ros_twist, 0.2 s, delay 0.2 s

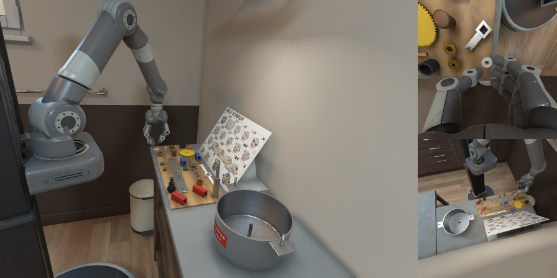R 497 267 67, -2 0 -100, -96 30 2, 17, tips 0 -21 176, 30 19 178, 0 19 178, -30 19 178. Camera 24 -788 525, 58 73 -36, 80 -59 9

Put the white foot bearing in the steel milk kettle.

twist: {linear: {x: 0.001, y: 0.002, z: -0.003}, angular: {x: 0.00, y: 0.00, z: 0.00}}
gripper: {position: 0.017}
thumb: {thumb_x: 0.000, thumb_y: 0.000, thumb_z: 0.000}
index: {index_x: 0.000, index_y: 0.026, index_z: 0.000}
middle: {middle_x: 0.000, middle_y: 0.000, middle_z: 0.000}
ring: {ring_x: 0.000, ring_y: -0.006, ring_z: 0.000}
